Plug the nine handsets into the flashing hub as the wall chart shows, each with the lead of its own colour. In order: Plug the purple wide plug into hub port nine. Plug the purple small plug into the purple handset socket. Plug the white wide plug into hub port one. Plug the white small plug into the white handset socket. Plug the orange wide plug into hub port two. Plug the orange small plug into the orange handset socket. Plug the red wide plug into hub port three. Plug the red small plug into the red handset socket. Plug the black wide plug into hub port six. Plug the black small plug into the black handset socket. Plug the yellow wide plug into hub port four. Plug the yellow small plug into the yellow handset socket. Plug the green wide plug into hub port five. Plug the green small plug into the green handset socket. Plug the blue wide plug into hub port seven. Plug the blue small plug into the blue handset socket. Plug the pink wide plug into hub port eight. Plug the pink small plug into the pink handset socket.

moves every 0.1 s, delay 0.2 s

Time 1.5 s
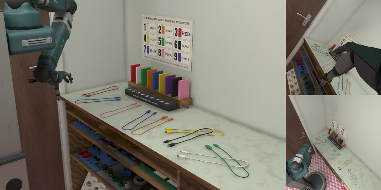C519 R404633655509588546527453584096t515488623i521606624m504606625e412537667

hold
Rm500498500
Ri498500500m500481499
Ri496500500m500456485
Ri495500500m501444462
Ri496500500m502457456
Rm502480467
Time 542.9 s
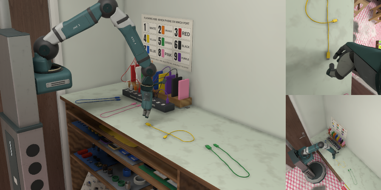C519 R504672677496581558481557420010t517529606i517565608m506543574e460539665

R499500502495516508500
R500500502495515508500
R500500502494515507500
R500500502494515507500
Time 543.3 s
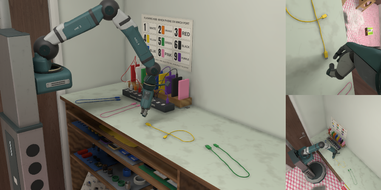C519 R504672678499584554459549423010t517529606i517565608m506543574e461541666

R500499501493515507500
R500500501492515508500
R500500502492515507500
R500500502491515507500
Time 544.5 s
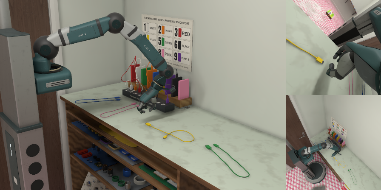C519 R504674679496599515408502460010t517529606i517565608m506543574e468560673

R500514501496504502500
hold
hold
hold
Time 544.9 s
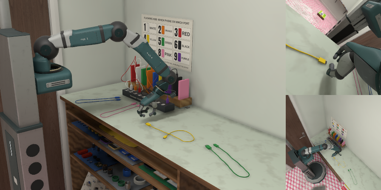C519 R504680679493599508406496467010t517529606i517565608m506543574e470568674

R503508492505496502500
R505516486509493504500
R505518485509493504500
R504516489507495502500
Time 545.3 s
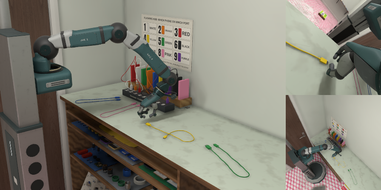C519 R504682677491599513407496463010t517529606i517565608m506543574e470569673

R502512495504497501500
R500509498
R500508500501499500500
R500508500
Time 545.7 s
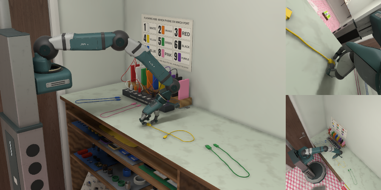C519 R506688674486597520410496457010t517529606i517565608m506543574e472577669

hold
Rt500499501
Rt500504501i500496501
hold
Ri501495500
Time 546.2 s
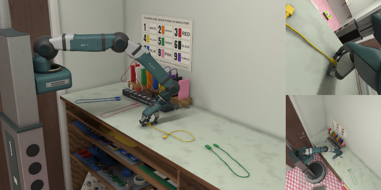C519 R506690673486597521410497456010t517530606i517565607m506543574e472580669

R500503500i501495500
Rt501502500i500498500
Rt501499500m500500499
Rt501501499i500498499m500500497
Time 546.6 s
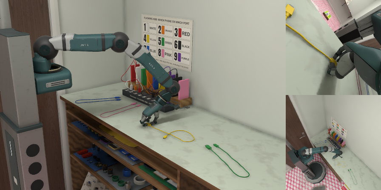C519 R506690674486597521410497456005t517533606i518561607m506543574e472579669

hold
R500501500t501502499i501497499m500500497
R500499500m500500497
R500497500
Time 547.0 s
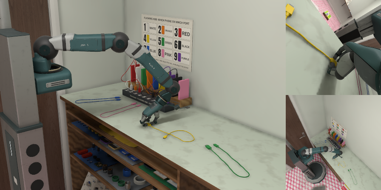C519 R506690674486597521410497456005t517533605i518561607m506544572e472580669

R500495499m500500497
R500496499t500501500i500498500m500500497
hold
hold
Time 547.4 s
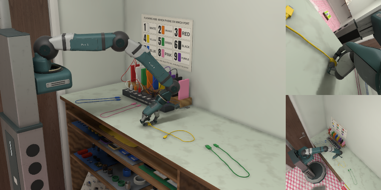C519 R506689673486597521410497456004t518533605i519561607m506544568e472578669

Rm500500501
hold
R501491500t499502499i500496498
R502477499t500502499m500501498
R503467497502499498500t500503499i501495498m500500497
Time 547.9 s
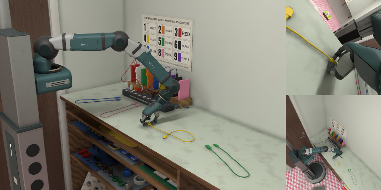C519 R506688673486597521410497456004t518533606i518561608m506544567e472578669

R504466496506495496500
R505471496510491495500t500505499i501495498m500501497
R504478496511488493500t500506498i501494497m500501498
R504483497511488493500t501507497i501494497
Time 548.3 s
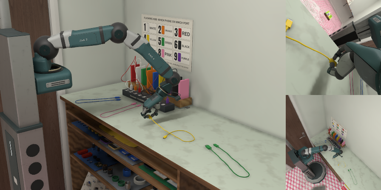C519 R507675672489596526412503452004t518533606i519560608m506544565e470563667

R504486497510487493500t501506497
R503488497510487492500t501505498i501495498m500500499
R503489497509487492500t500504498i500496498
R503489497508487492500
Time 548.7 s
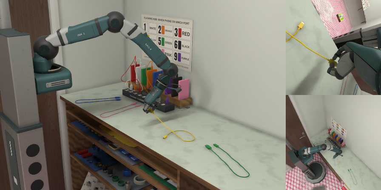C519 R509668671492592538422519440004t518533607i519559608m506545563e467554665

R504489497508486492500
R504489497508486491500
R504489497507486491500
R503489497506485492500
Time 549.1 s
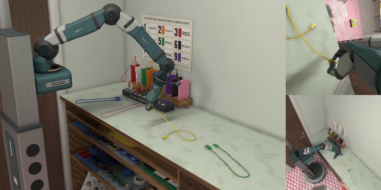C519 R511663670494587549439536430004t518533607i518559608m506545562e464545662

R503489497506485492500
R504489497505485491500
R504489497504485491500
R503490498504485491500
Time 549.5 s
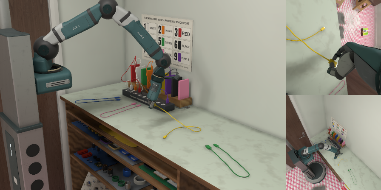C519 R512659669493582556461550423004t518533607i518559608m506545562e460538660

R504490498503485491500t500505497
R504489497503484492500
R503489496502484492500t500504498
R504489497502485491500
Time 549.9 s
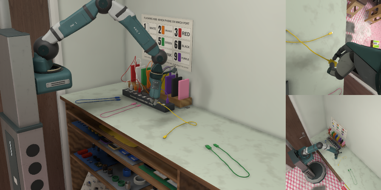C519 R514654668491580560486558420004t518533607i518559608m506545562e456532659

R504490497501485491500
R504490497500484492500
R504489497500484492500
R503489497499484491500
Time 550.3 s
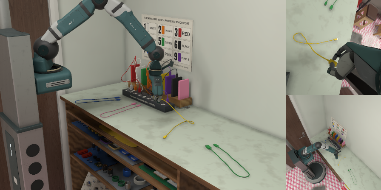C519 R515650667487580559513561421004t517533607i518559608m506545562e452527657

R504489498499484491500
R504490498498484492500
R504489497498485492500
R504489497497485491500
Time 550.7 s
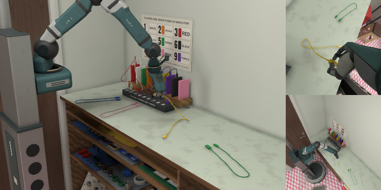C519 R517645666483582555539557427004t517533607i518559608m506545562e448523657

R504489498497485491500
R504488498496484492500
R504486497496484492500
R504483497495485492500
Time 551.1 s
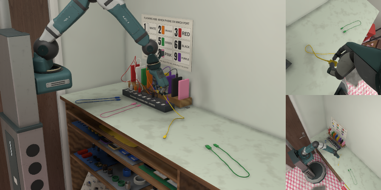C519 R518640664482586547562547437004t517533607i518559608m506545562e445520656

R504479497495485492500
R506473497494485492500
R507465496494486492500
R507457496494487492500
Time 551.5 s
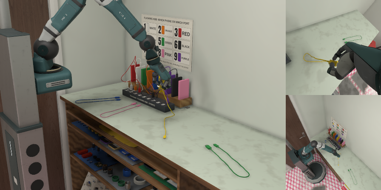C519 R521632662483592535582533453004t517533607i518559608m506545562e438514656

R507450496495489494500
R508447495495491495500
R508447495495492495500
R508447495495492495500
